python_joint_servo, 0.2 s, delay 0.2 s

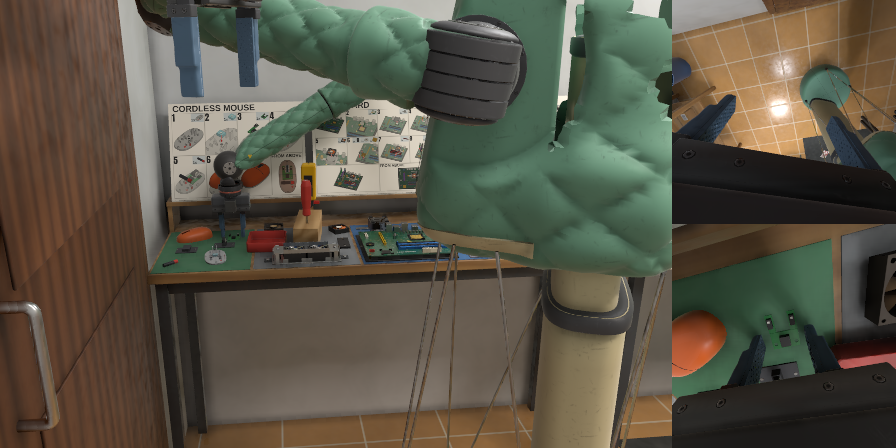R joints 83 50 -113 82 -91 61 -82, 836 -426 3, 0 1 -100, -91 -42 0, 48. L joints 101 -13 63 141 -120 -100 -133, 299 528 534, 0 0 -100, 0 -100 0, 110. Torso joints 812. Base. Camera -25 1104 581, 31 -90 -30, -95 -32 -1
right.servo_j([1.441, 0.868, -1.970, 1.426, -1.587, 1.059, -1.424])
right.gripper.move(0.048)
left.servo_j([1.759, -0.232, 1.096, 2.456, -2.091, -1.746, -2.314])
left.gripper.move(0.110)
torso.move(0.812)
base.move(0.000, 0.000, 0.000)

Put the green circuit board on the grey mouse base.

right.servo_j([1.433, 0.865, -1.971, 1.422, -1.596, 1.049, -1.420])
